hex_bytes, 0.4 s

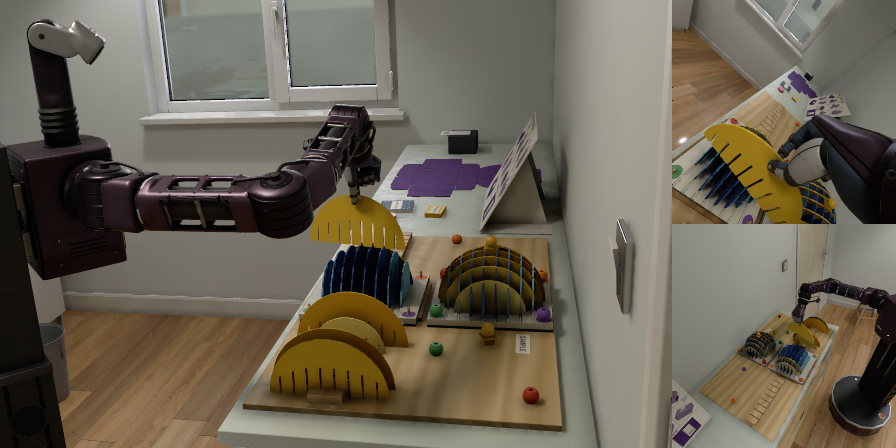R 19 411 1486, 1 100 7, 23 -7 97, 0, tips 18 32 104, 16 43 105, 5 33 54, -8 32 49, -18 32 46. Base. Camera 683, -2 30 95, 100 6 0

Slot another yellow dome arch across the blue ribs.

826D3A794800800800FFF800800800800800800800800800800800800800800800800800800
